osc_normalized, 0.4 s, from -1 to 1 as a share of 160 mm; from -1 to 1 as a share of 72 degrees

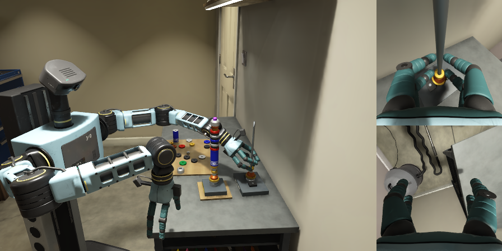R 529 -173 108, 0 0 -100, 0 100 0, 112, tips 19 -66 131, 19 66 131, -19 66 131, -19 -66 131. L 746 234 108, 82 -14 -55, -17 -98 -1, 11, tips 19 15 130, 19 -13 129, -19 -17 131, -19 18 131. Base. Camera 810 -774 658, -30 88 -36, 95 31 -2

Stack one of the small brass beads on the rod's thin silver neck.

[0.000, 0.000, 0.000, 0.000, 0.000, 0.000, -1.00, 0.000, 0.000, 0.000, 0.000, 0.000, 0.000, 0.000, 0.000, 0.000, 0.000, 0.000, 0.000, -0.001, 0.000, -0.006, 0.000, 0.000, 0.000, 0.67, 0.000, 0.029, 0.009, 0.000, -0.032, 0.007, 0.000, -0.033, 0.009, 0.000, 0.032, 0.004, 0.000, 0.000, 0.000]
